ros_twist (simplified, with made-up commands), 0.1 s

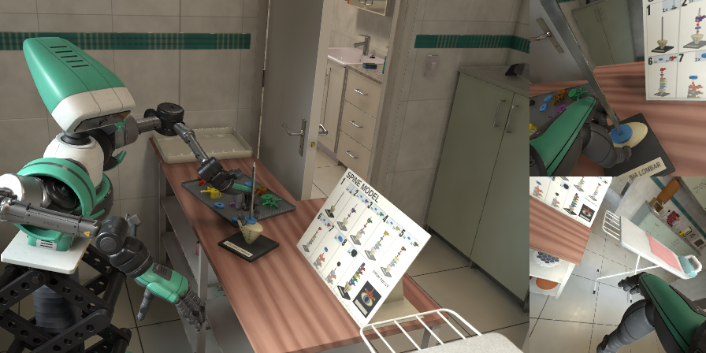R 370 -456 227, 0 0 -100, 100 0 0, 96, tips 15 -12 123, 21 106 124, 4 106 125, -13 107 122, -28 104 102. L 535 195 106, 28 -24 -93, -65 -76 0, 28, tips 15 -17 125, 15 -76 125, 6 -43 73, -10 -40 65, -22 -40 58. Base. Camera 495 -1348 958, 5 91 -41, 100 -2 7

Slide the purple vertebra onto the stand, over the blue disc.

right_twist: {linear: {x: 0.000, y: 0.000, z: 0.000}, angular: {x: 0.00, y: 0.00, z: 0.00}}
right_gripper: {position: 0.096}
right_thumb: {thumb_x: 0.000, thumb_y: 0.000, thumb_z: 0.000}
right_index: {index_x: 0.000, index_y: 0.000, index_z: 0.000}
right_middle: {middle_x: 0.000, middle_y: 0.000, middle_z: 0.000}
right_ring: {ring_x: 0.000, ring_y: 0.000, ring_z: 0.000}
right_little: {little_x: 0.000, little_y: 0.000, little_z: 0.000}
left_twist: {linear: {x: -0.121, y: 0.113, z: 0.098}, angular: {x: 0.00, y: 0.00, z: 0.00}}
left_gripper: {position: 0.028}
left_thumb: {thumb_x: 0.000, thumb_y: 0.000, thumb_z: 0.000}
left_index: {index_x: 0.000, index_y: 0.000, index_z: 0.000}
left_middle: {middle_x: 0.000, middle_y: 0.000, middle_z: 0.000}
left_ring: {ring_x: 0.000, ring_y: 0.000, ring_z: 0.000}
left_little: {little_x: 0.009, little_y: 0.010, little_z: 0.011}
cmd_vel: {linear: {x: 0.000, y: 0.000}, angular: {z: 0.00}}
